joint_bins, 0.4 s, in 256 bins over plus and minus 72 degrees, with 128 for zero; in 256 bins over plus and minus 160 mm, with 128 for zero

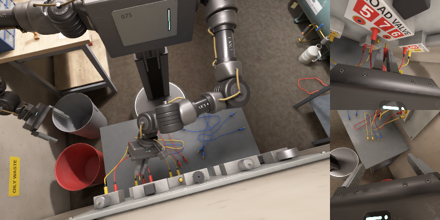R joints 81 106 -105 120 -31 21 26, 343 -463 290, 45 59 -68, 90 -29 34, 110. L joints 72 -2 -74 88 -60 -55 163, 598 -150 339, 65 -42 -64, 1 -83 56, 10. Torso joints 914. Base. Camera 649 -33 1078, -33 4 -94, 22 97 -4

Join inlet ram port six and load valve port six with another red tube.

128 128 128 128 128 128 128 255 125 128 134 123 132 128 116 0 128 128 128 128
